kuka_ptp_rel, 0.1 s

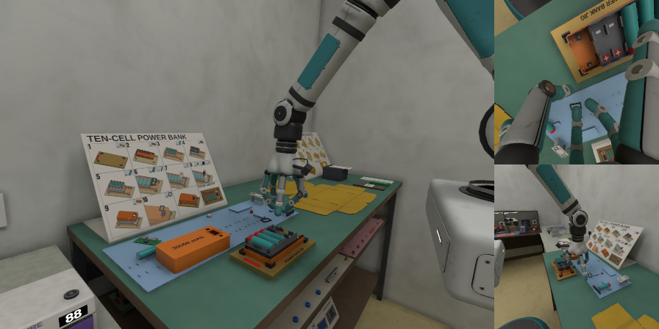R joints 13 21 122 5 37 -20, 495 -86 84, 2 5 -100, 100 6 2, 29, tips 0 -22 147, 113 -37 129, 13 18 147, -13 19 147, -112 -36 130. Torso joints 647. Base. Camera 221 526 305, 53 -83 -16, -84 -54 3

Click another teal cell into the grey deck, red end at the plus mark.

PTP_REL {A1 1.55, A2 0.67, A3 -1.04, A4 0.37, A5 -0.26, A6 8.02}
GRIP(29.0)
